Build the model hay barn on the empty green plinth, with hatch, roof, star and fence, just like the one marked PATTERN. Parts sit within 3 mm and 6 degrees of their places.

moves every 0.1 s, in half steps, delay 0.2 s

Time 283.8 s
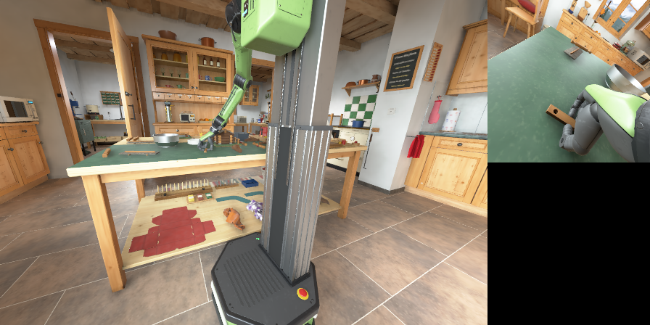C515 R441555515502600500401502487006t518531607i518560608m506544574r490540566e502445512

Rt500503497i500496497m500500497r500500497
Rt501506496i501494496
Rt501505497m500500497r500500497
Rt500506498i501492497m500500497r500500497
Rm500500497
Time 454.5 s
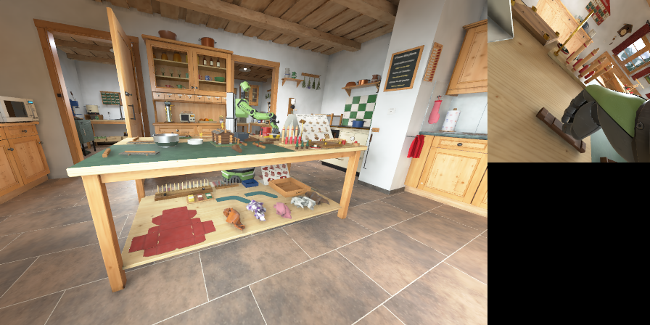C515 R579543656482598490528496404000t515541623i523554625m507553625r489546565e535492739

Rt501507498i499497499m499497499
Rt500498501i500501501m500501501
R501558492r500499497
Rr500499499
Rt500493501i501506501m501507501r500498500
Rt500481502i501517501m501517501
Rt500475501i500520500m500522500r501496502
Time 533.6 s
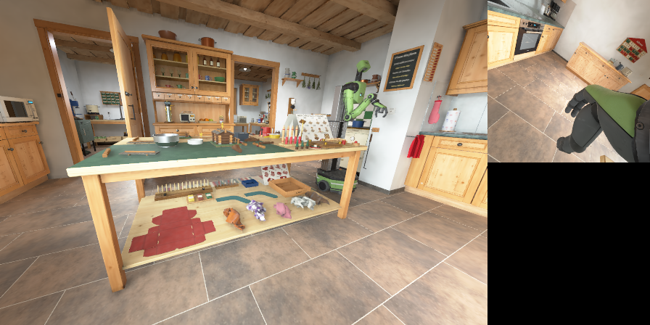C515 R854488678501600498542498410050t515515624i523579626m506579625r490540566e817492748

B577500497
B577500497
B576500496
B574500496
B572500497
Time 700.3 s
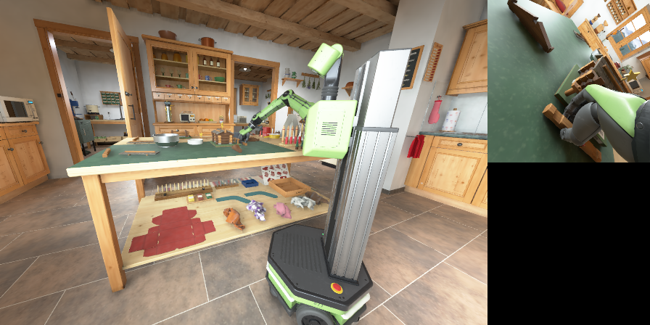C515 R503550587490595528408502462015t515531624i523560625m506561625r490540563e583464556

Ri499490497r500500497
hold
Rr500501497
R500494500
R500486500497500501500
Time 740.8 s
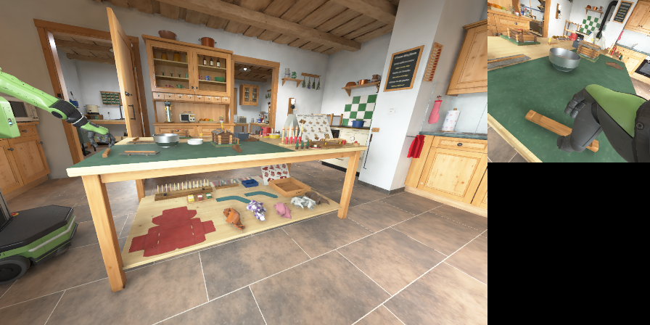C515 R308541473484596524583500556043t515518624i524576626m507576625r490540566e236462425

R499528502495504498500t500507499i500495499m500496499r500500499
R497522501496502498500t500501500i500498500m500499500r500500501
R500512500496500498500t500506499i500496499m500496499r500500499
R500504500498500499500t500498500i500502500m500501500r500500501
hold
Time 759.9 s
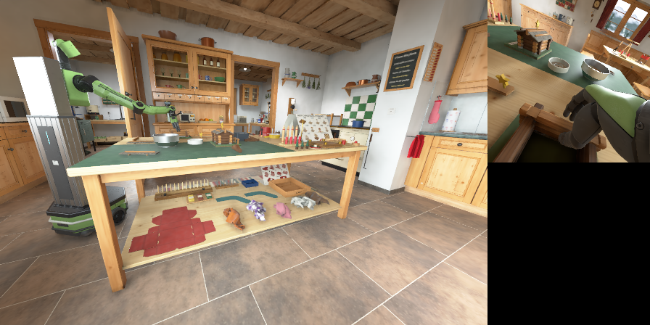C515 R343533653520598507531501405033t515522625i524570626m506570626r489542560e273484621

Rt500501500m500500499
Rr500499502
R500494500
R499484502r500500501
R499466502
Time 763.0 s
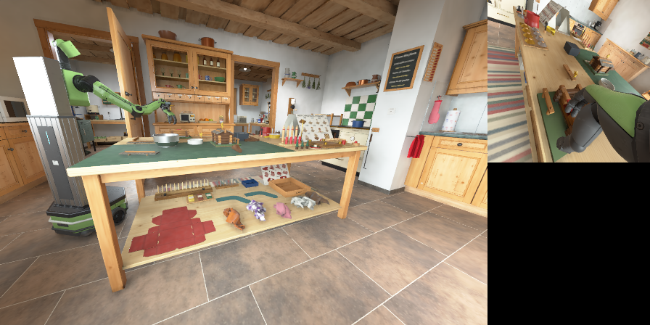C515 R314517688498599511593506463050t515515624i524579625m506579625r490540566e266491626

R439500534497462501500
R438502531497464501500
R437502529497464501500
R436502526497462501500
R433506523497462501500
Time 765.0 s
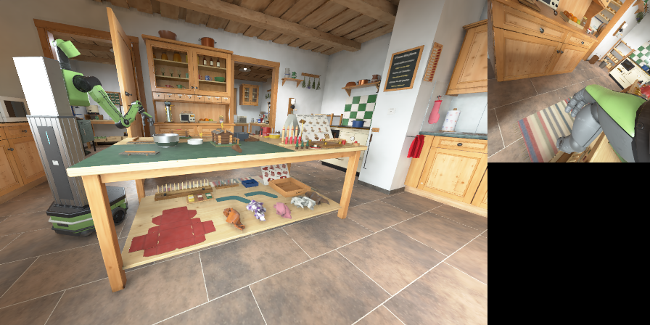C515 R242525698496600494556507583050t515515624i524579625m506579625r490540566e231518622

R420500473504464500500
R423498472505464498500
R433496472505468498500
R444494473505474498500
R461494480504482500500
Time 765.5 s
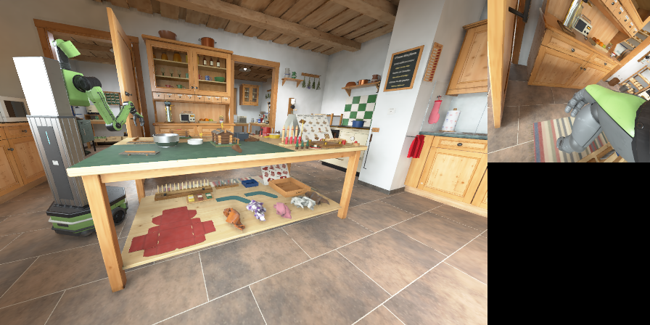C515 R220525690499600498524502597050t515515624i524579625m506579625r490540566e213525614

R474496489503488499500
R486498496
R494500499500498500500
hold
hold
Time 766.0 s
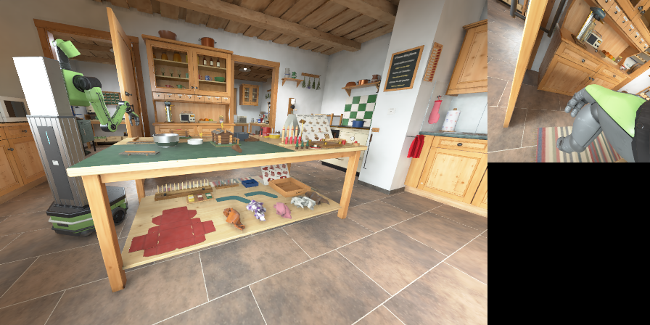C515 R214524688500600500514500599050t515515624i524579625m506579625r490540566e207526611

hold
hold
hold
R499500502500500500500
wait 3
B499500500
B496500502
B491500505
B485500508
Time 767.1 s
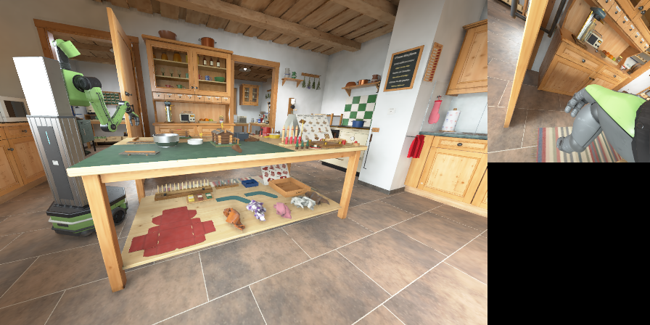C515 R214525688500600500514500599050t515515624i524579625m506579625r490540566e207526611

R499500497 B480500510
B475500513
B470500515
B465499518
B460499521
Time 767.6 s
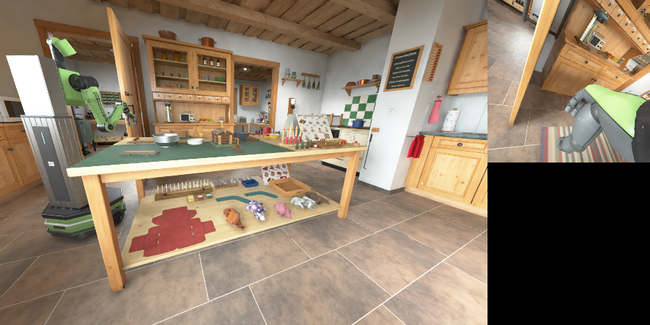C515 R210525681500600500511500599050t515515624i524579625m506579625r490540566e205526604

B456499522
B452499523
B448499526
B444499529
B441498531
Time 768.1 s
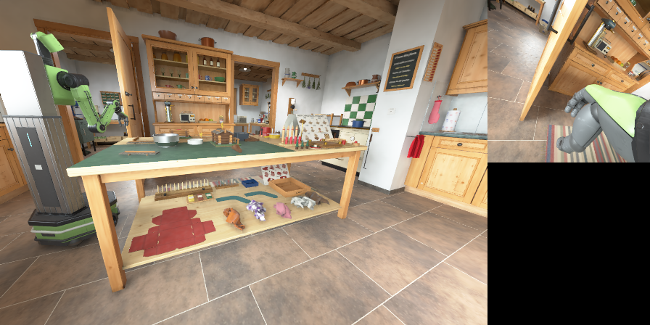C515 R200525663500600500503500600050t515515624i524579625m506579625r490540566e201526586

B438498533
B434498534
B431498534
B429498537
R498498499 B427497538
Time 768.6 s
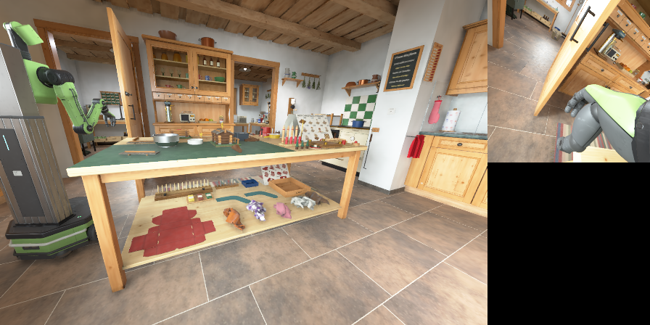C515 R186525633500600500490500600050t515515624i524579625m506579625r490540566e197526553

B426497539
B424497538
B423497538
B422497539
B422497540
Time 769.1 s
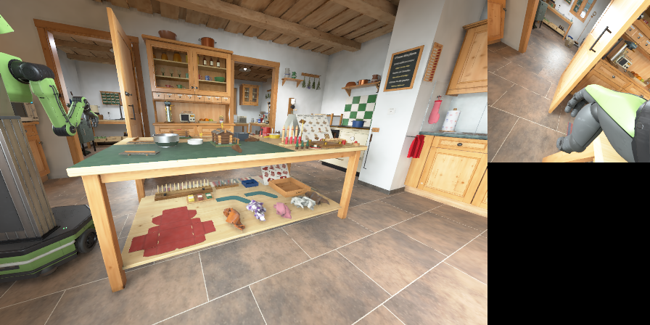C515 R176525601500600500478500597050t515515624i524579625m506579625r490540566e197526527

B422497540
B423497539
B423497539
B424497539
B425497538
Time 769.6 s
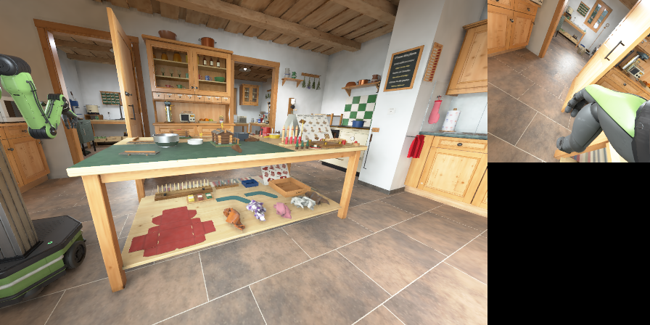C515 R170525558500600500462500593050t515515624i524579625m506579625r490540566e203526485

B428497536
B430497535
B432498534
B434498532
B437498532
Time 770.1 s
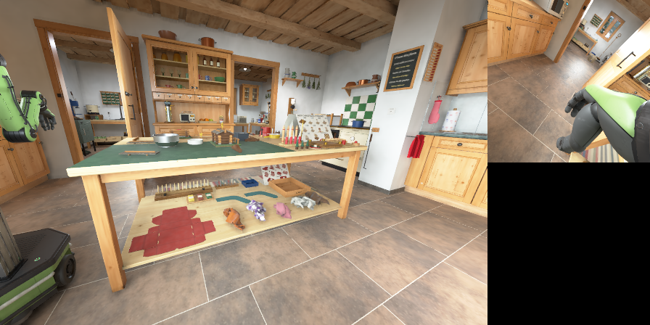C515 R170525522500600500450500586050t515515624i524579625m506579625r490540566e213526454

B441498531
B445498528
R499502502 B448498526
B452498524
B456499521
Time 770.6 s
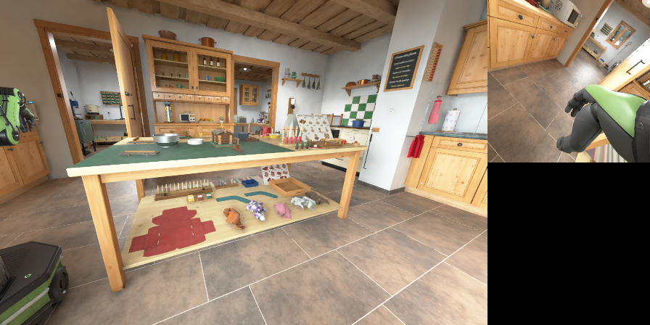C515 R174525492500600500440500580050t515515624i524579625m506579625r490540566e224526430

B461499518
B466499517
R499500502 B470499515
B475499511
B480499508
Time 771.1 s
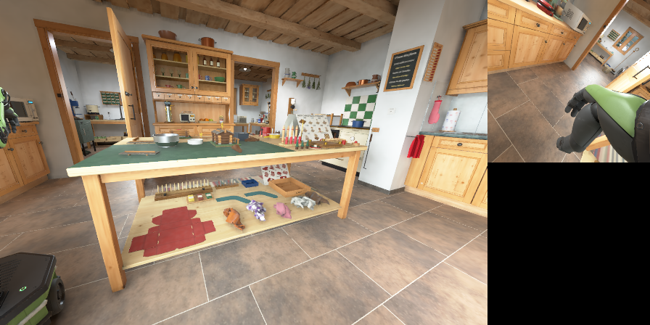C515 R179525474500600500435500576050t515515624i524579625m506579625r490540566e231526417

B485499506
B490499504
hold
hold
hold
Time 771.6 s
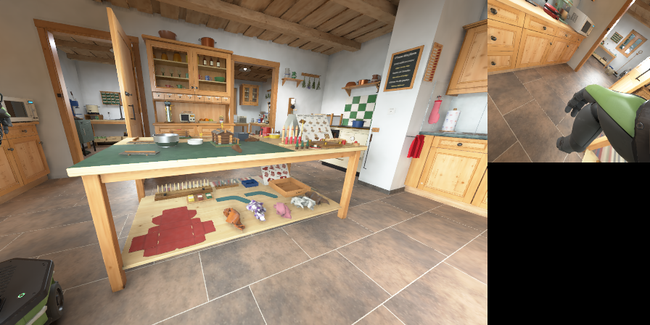C515 R182525465500600500433500574050t515515624i524579625m506579625r490540566e236526410

hold
hold
hold
hold
hold
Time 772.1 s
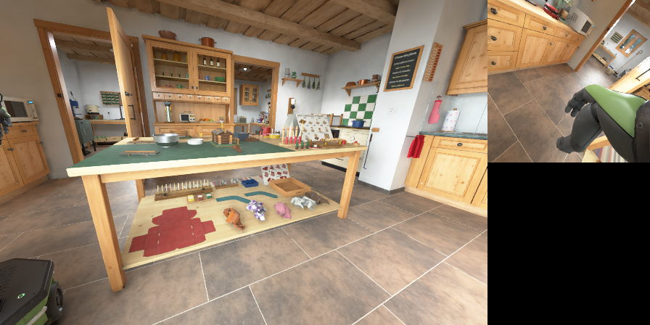C515 R182525465500600500432500574050t515515624i524579625m506579625r490540566e236526410

hold
B500500500
B498500502
B494500507
B488500514
B482500519
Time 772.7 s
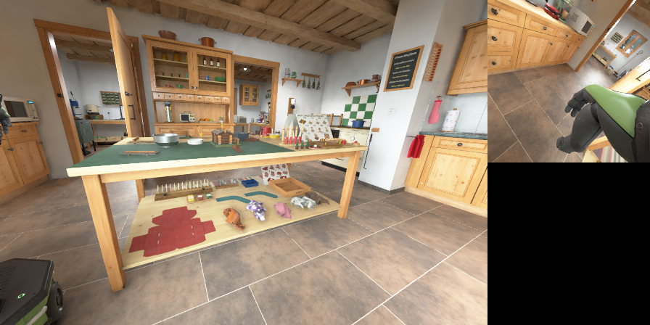C515 R181525464500600500432500573050t515515624i524579625m506579625r490540566e236526410

B476500524
B471499530
B467499536
B462499542
R498500499 B457499548
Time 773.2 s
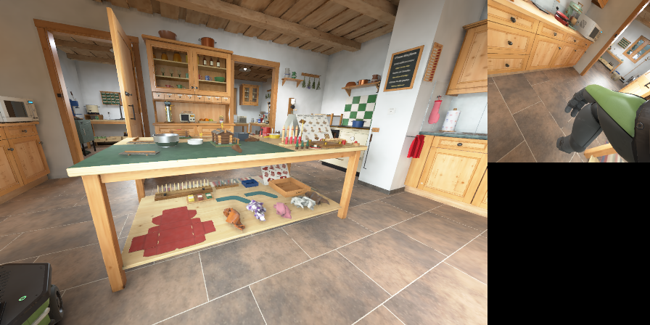C515 R178525450500600500425500566050t515515624i524579625m506579625r490540566e239526401

B452498555
B449498560
R501498498 B445497566
B441497571
B438496575
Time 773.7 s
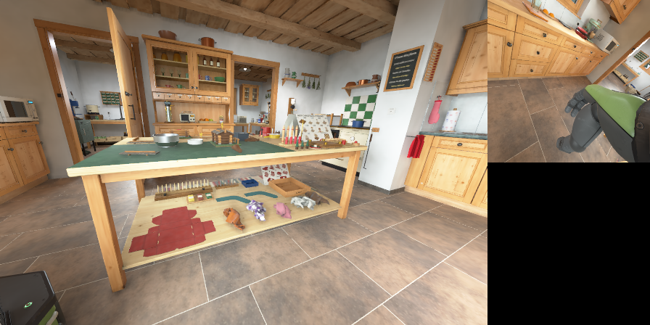C515 R178525422500600500413500550050t515515624i524579625m506579625r490540566e248526385

B435496578
R501500498 B433495581
R500500500500500500500 B431495584
R500500500 B430494586
B429494587
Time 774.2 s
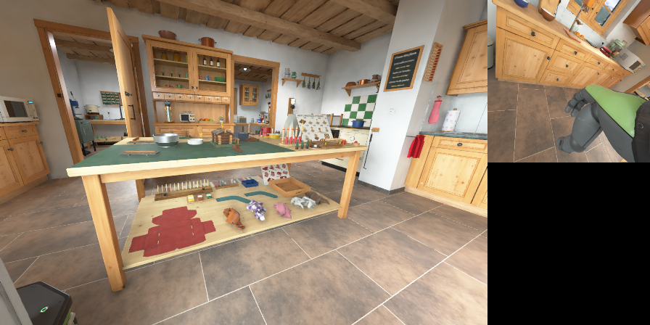C515 R187525383500600500403500523050t515515624i524579625m506579625r490540566e265526367

R500500500 B428494587
B428494587
B428494587
B429494586
B430494585
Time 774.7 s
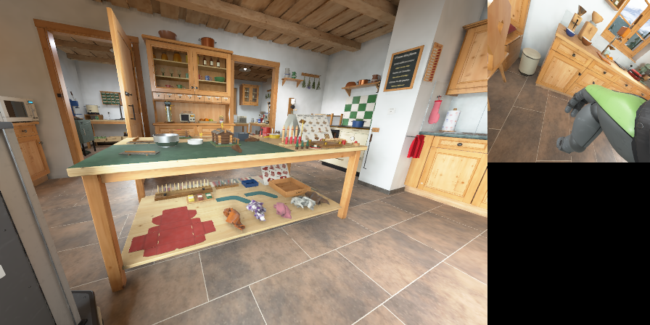C515 R207525348500600500400500494050t515515624i524579625m506579625r490540566e284526355

B432494582
B433494580
B436495575
B439495572
B442496567
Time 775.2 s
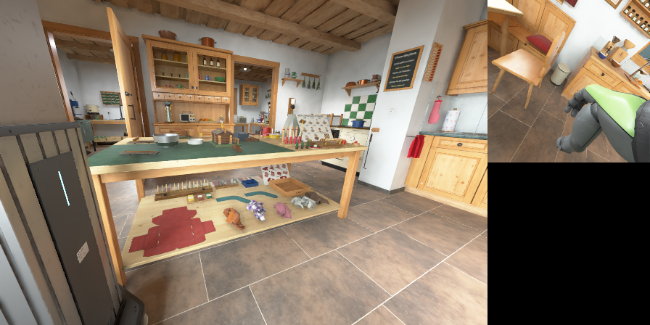C515 R239525317500600500407500463050t515515624i524579625m506579625r490540566e310526348

B445496564
B450497558
B454497553
B458497547
B463498541
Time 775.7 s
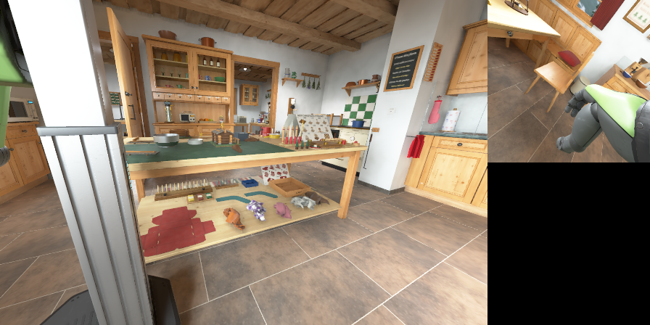C515 R274524300500600500420500439050t515515624i524579625m506579625r490540566e335526350

R500500500 B468498534
B473499527
R498502499 B478499521
B484499515
R497500501 B490499510
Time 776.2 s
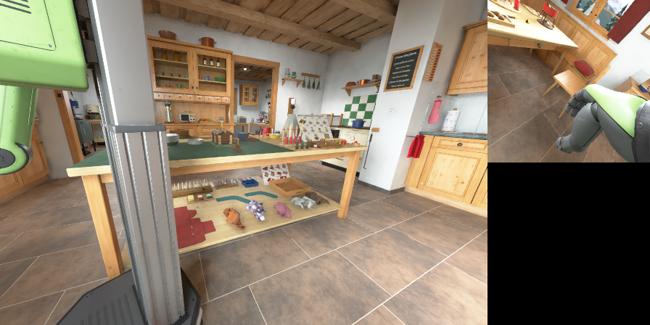C515 R293524295500600500430500429050t515515624i524579625m506579625r490540566e345526352

B495500505
hold
hold
hold
hold
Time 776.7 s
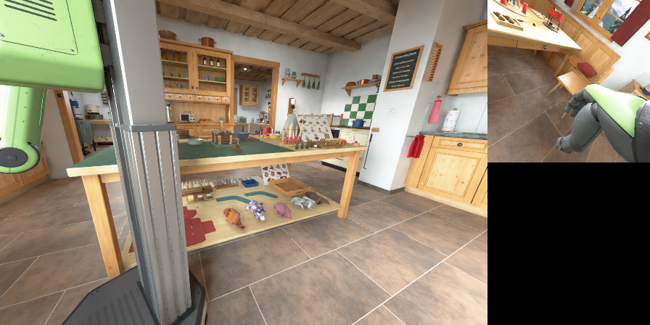C515 R298525296500600500432500427050t515515624i524579625m506579625r490540566e348526355

hold
hold
hold
hold
hold
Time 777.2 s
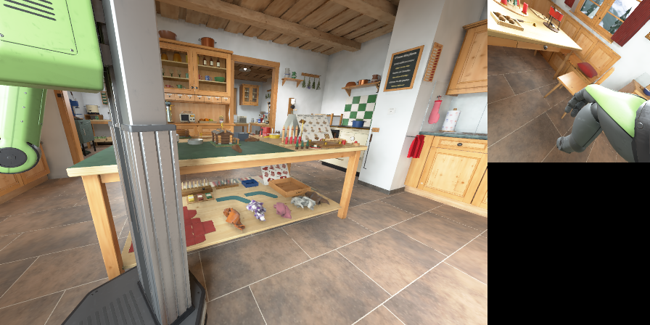C515 R298525296500600500432500427050t515515624i524579625m506579625r490540566e348526354

hold
B500500496
B500500491
B500500485
B500500481
B500500475
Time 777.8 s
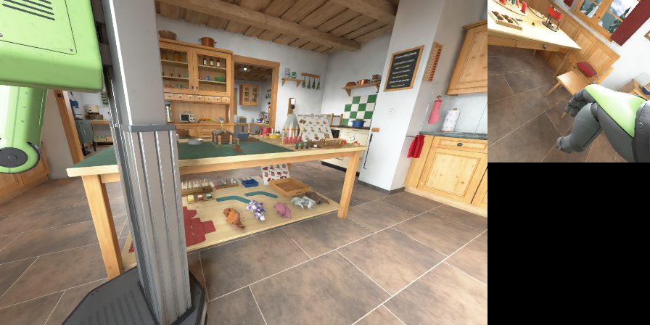C515 R297525298500600500431500428050t515515624i524579625m506579625r490540566e348526356

B500500470
B500500465
R499500502 B500500460
B500500455
R499500502500500500500 B500500451
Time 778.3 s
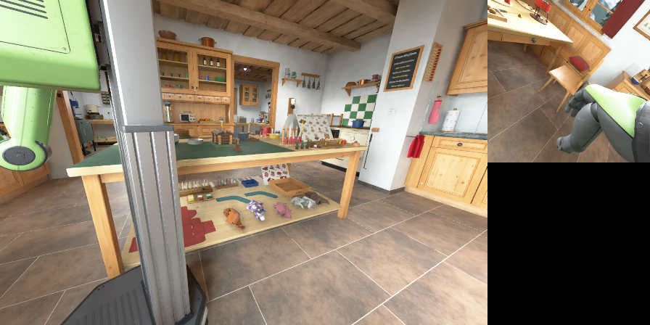C515 R291525310500600500423500436050t515515624i524579625m506579625r490540566e348526362

B500500447
B499500442
B499500438
B500500433
B500500430
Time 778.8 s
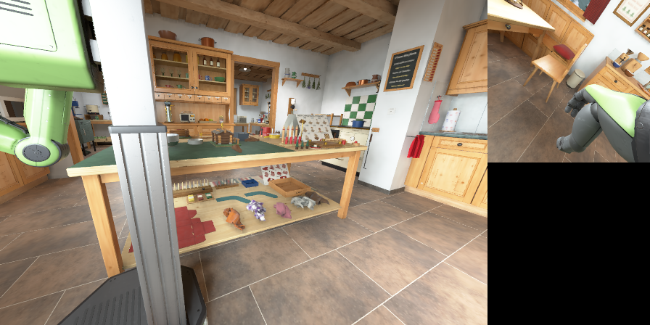C515 R285525331500600500413500451050t515515624i524579625m506579625r490540566e350526371

R500500500 B500500428
B499500425
B499500421
B499500419
B500500416
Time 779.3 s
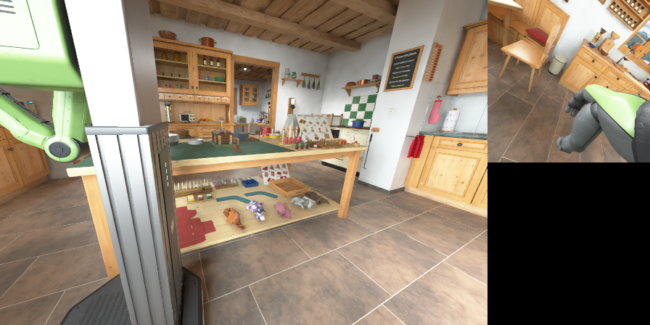C515 R284525366500600500402500478050t515515624i524579625m506579625r490540566e358526386

B500500415
B500500413
B499500412
B499500410
B500500410
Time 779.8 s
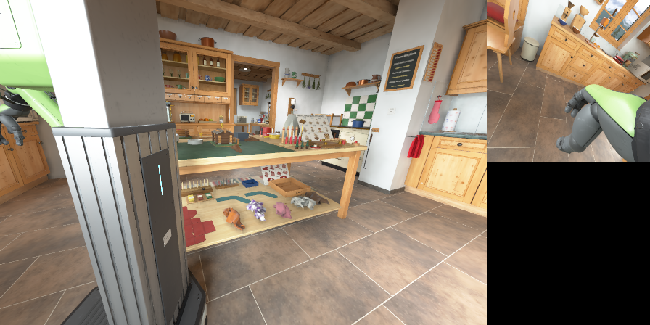C515 R294525403500600500400500509050t515515624i524579625m506579625r490540566e371526399

B500500409
R499500502 B500500409
B499500409
B499500411
B499500412
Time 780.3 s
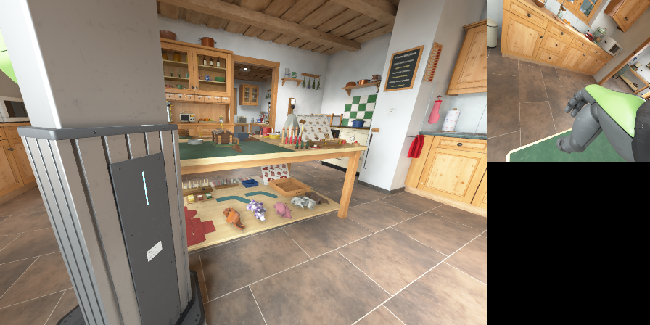C515 R313525433500600500407500538050t515515624i524579625m506579625r490540566e383526406

B500499413
B500500414
B500500416
B500499419
B500499422
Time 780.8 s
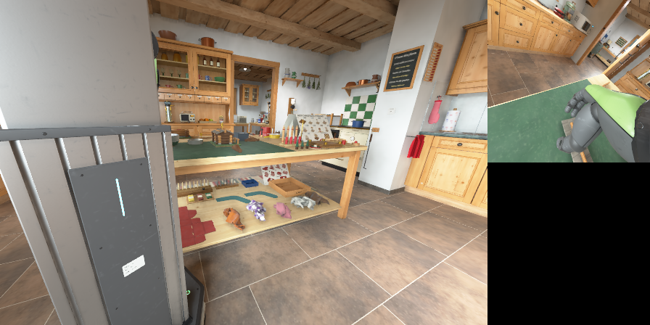C515 R342525458500600500424500565050t515515624i524579625m506579625r490540566e401526410

B499499425
B499499427
B500499431
B500499435
B499499439
